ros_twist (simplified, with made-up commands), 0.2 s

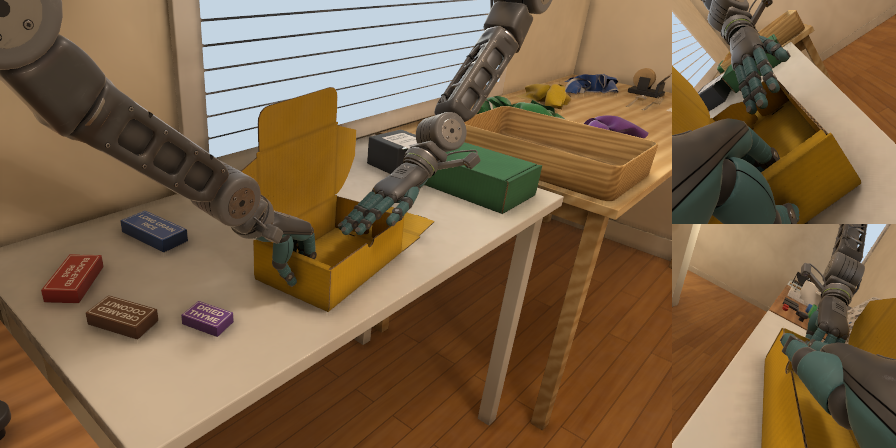R 23 -72 792, -8 27 -96, 18 95 25, 30, tips 55 104 74, 26 144 97, 4 153 102, -18 142 101. L 77 122 778, -1 -10 -100, -5 99 -10, 3, tips 16 -39 122, 23 -57 124, 5 -57 123, -12 -57 120. Base. Camera -450 680 1271, 56 -69 -46, -77 -64 4

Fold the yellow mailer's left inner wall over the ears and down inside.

right_twist: {linear: {x: -0.053, y: 0.057, z: 0.034}, angular: {x: -0.32, y: 0.04, z: -0.21}}
right_gripper: {position: 0.030}
right_thumb: {thumb_x: 0.000, thumb_y: 0.000, thumb_z: 0.000}
right_index: {index_x: 0.000, index_y: 0.000, index_z: 0.000}
right_middle: {middle_x: 0.000, middle_y: 0.000, middle_z: 0.000}
right_ring: {ring_x: 0.001, ring_y: 0.000, ring_z: 0.001}
left_twist: {linear: {x: 0.000, y: 0.000, z: 0.000}, angular: {x: 0.00, y: 0.00, z: 0.00}}
left_gripper: {position: 0.001}
left_thumb: {thumb_x: 0.000, thumb_y: 0.000, thumb_z: 0.000}
left_index: {index_x: 0.000, index_y: 0.000, index_z: 0.000}
left_middle: {middle_x: 0.000, middle_y: 0.000, middle_z: 0.000}
left_ring: {ring_x: 0.000, ring_y: 0.000, ring_z: 0.000}
cmd_vel: {linear: {x: 0.000, y: 0.000}, angular: {z: 0.00}}
